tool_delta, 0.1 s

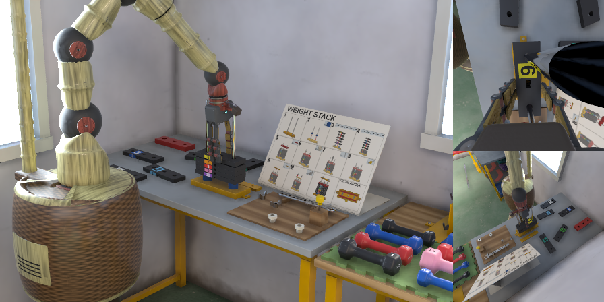R -8 709 2196, 7 99 7, 65 -10 75, 56. Base. Camera 1562, 0 30 95, 100 -1 0

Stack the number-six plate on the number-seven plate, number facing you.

R500500501500500500491
